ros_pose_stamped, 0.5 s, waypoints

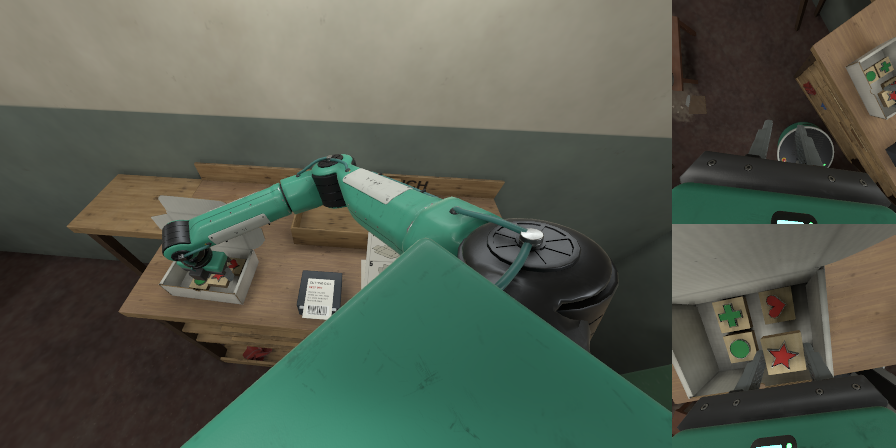R 602 -29 81, 8 -10 -99, -75 -66 1, 55. L 502 335 301, 21 -1 -98, -2 -100 0, 34. Base. Head -41 50. Camera 113 -48 747, 48 -42 -77, -66 -75 0
right_pose: {position: {x: 0.6020, y: -0.0292, z: 0.0815}, orientation: {x: 0.909, y: -0.411, z: 0.054, w: 0.028}}
right_gripper: {position: 0.0554}
left_pose: {position: {x: 0.5021, y: 0.3350, z: 0.3012}, orientation: {x: 0.995, y: -0.011, z: 0.104, w: 0.001}}
left_gripper: {position: 0.0343}
base: {forward: 0.0000, left: 0.0000, turn_left: 0.000}
head: {pan: -0.721, tilt: 0.879}

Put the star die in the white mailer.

right_pose: {position: {x: 0.6020, y: -0.0292, z: 0.0265}, orientation: {x: 0.909, y: -0.412, z: 0.056, w: 0.026}}
right_gripper: {position: 0.0708}
left_pose: {position: {x: 0.5029, y: 0.3348, z: 0.3009}, orientation: {x: 0.995, y: -0.011, z: 0.104, w: 0.001}}
base: {forward: 0.0000, left: 0.0000, turn_left: -0.001}
head: {pan: -0.719, tilt: 0.879}
